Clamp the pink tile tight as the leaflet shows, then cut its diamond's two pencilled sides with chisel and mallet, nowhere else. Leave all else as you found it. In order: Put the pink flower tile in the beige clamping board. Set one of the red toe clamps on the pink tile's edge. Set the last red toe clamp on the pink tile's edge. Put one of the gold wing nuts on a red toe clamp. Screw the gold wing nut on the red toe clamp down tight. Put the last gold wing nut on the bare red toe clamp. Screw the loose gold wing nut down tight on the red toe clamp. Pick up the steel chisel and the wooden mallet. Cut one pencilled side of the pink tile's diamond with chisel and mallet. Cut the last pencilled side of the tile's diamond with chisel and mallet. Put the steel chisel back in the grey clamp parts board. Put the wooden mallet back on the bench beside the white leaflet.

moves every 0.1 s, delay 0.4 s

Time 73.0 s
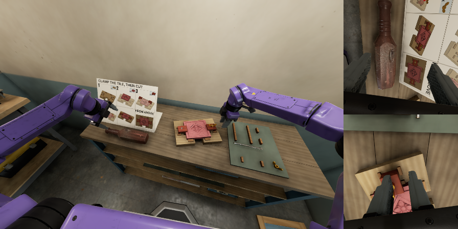C547 R577633351500600501501501400028e611556277 L421615349504592539533462586094e370576261

R547504462500460500500
R547505462500460499500
R547506462500460499500
R546508462499459499500
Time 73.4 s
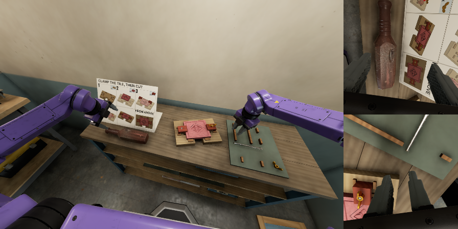C547 R592633339499600501545501411028e622556263 L421615349504592539533462586094e370576261

R546509462499459500500
R547510462499459500500
R547511462499460500500
R547512462500460499500
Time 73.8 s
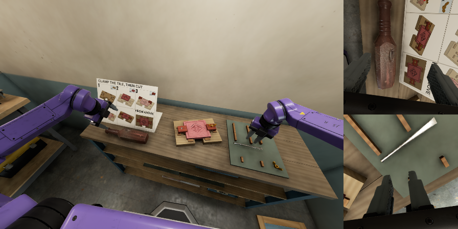C547 R607634327499600501579501439028e630559248 L421615349504592539533462586094e370576261

R546513462500460499500
R544514464500461499500
R540518467499464499500
R532523476499471499500
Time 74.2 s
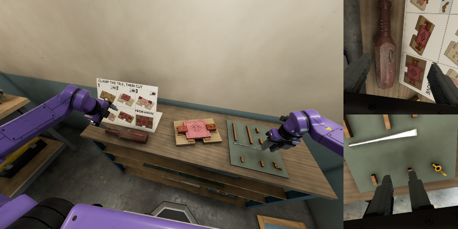C547 R622637315499600501598501480028e634568233 L421615349504592539533462586094e370576261

R521530486499480499500
R511529494
R505520499
hold
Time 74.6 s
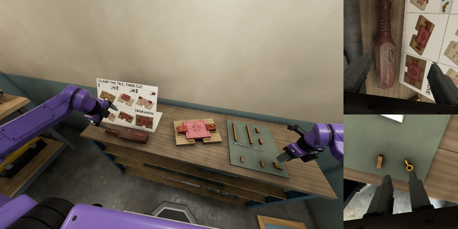C547 R636641304499600501597501524028e634583219 L421615349504592539533462586094e370576261

hold
hold
hold
R497508504499498500497
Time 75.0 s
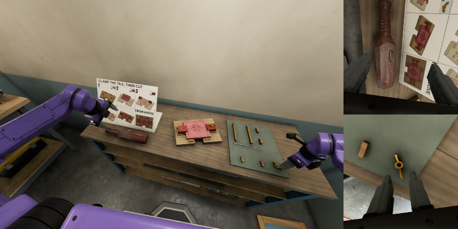C547 R641649300499600500592500540028e634586217 L421615349504592539533462586094e370576261

R494516508499497500492
R494521508
R497521505
R499515502
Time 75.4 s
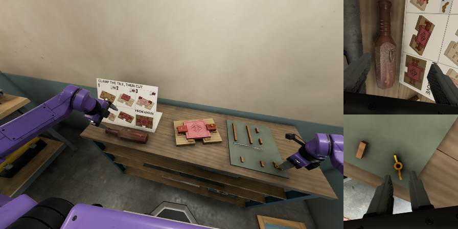C547 R642650300500600500592500540026e634586217 L421615349504592539533462586094e370576261

hold
R500503500
R499501500500500500480
hold
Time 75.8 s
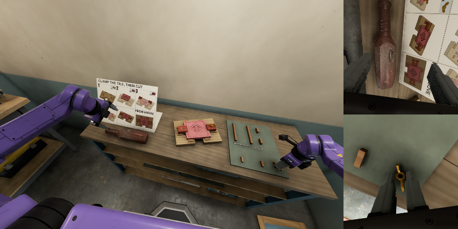C547 R640657302500600499590501543020e635581221 L421615349504592539533462586094e370576261

hold
hold
hold
hold
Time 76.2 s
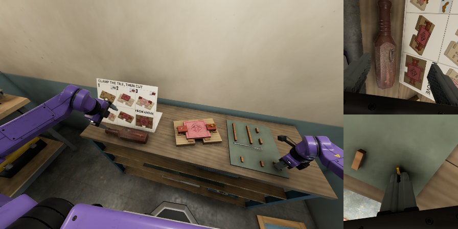C547 R640658302500600499591501543003e635580222 L421615349504592539533462586094e370576261

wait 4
R497486501
R492473503
R479465509
R464465515
R451471521
R443477524
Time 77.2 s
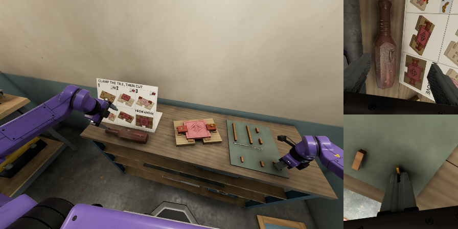C547 R640658302500600499590500543003e635580222 L421615349504592539533462586094e370576261

R439482526
R438485526
R437486526
R436486526
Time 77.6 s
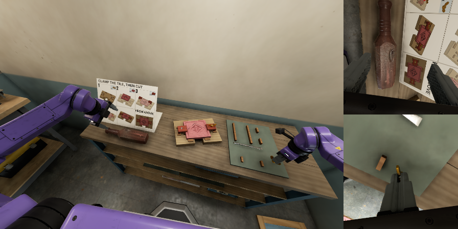C547 R630647307500600499591500542003e635576225 L421615349504592539533462586094e369576261

R436487526
R436488526
R436489527
R436490527
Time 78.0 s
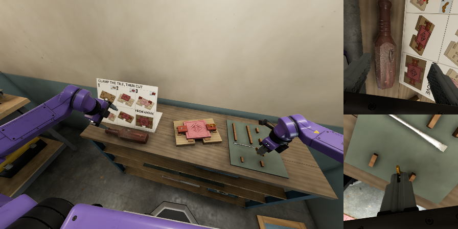C547 R611641315501600499591500542003e633562238 L421615349504592539533462586094e370576261

R436492527
R435493527
R435494527
R435495528
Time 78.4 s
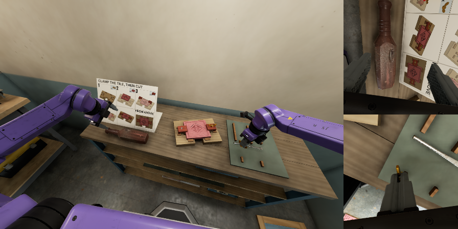C547 R591637324501600499591500542003e626554254 L421615349504592539533462586094e370576261

R436496528
R436498528
R435499527
R435500527
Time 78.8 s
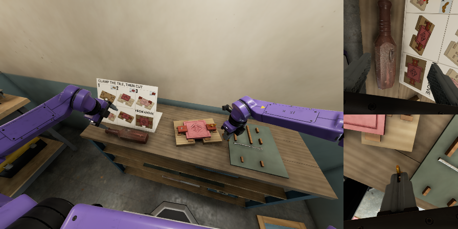C547 R571634332501600499591500543003e615550269 L421615349504592539533462586094e370576261

R435500527
R436500527
R438501527
R442504525
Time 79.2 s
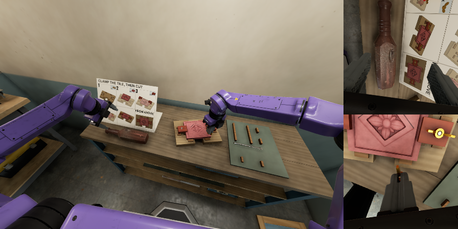C547 R550633341501600498591500542003e601550282 L421615349504592539533462586094e370576261

R454511520
R468518513
R483516508
hold
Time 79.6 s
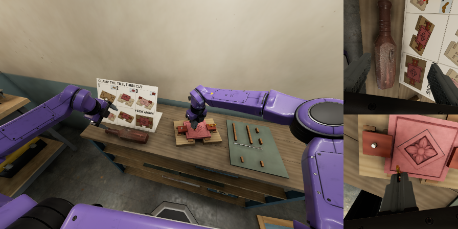C547 R530633350500600498591500543003e584553292 L421615349504592539533462586094e370576261

hold
R500501500
hold
hold
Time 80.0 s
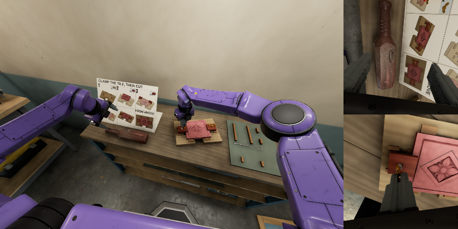C547 R517638355500600499590500543003e572559296 L421615349504592539533462586094e370576261

R501504501
R502509501501500500500
R502511501
R501511501
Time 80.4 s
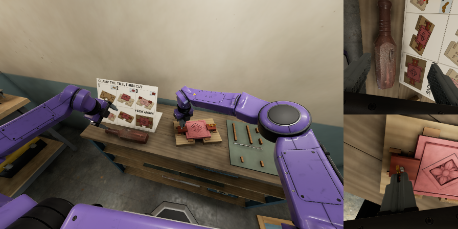C547 R517639356500600499591500543003e571559297 L421615349504592539533462586094e370576261

R500510501
R500509501500503499500
R500507500500519500500
R500504500500538500500
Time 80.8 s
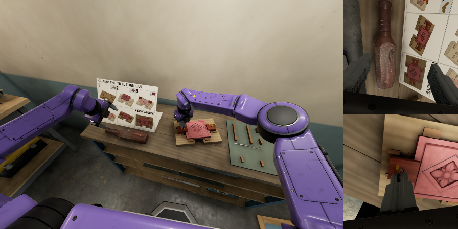C547 R517641356500600500591500542003e571560297 L421615349504592539533462586094e370576261

R499502499500552500500
R499502500500556500500
R500502500500542500500
R500502500500525500500
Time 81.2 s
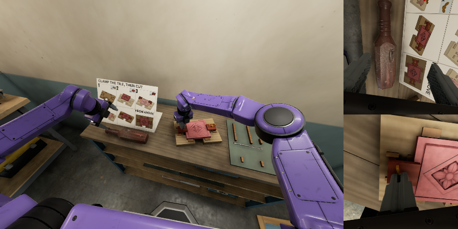C547 R517644356500600500594500533003e571562298 L421615349504592539533462586094e370576261

hold
hold
hold
hold
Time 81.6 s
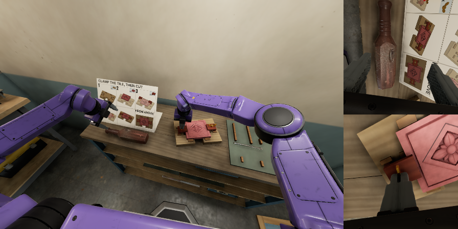C547 R517644356500600500598500480003e571562298 L421615349504592539533462586094e370576261

R501501500500500500529
R500502501500500500540
R495503503500500500540
R489504502500500500519
R486503493
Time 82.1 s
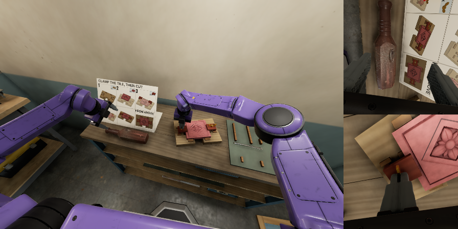C547 R517644356500600500597500475003e571562298 L421615349504592539533462586094e370576261

R485502483
R481501481
R476500487
R473500499
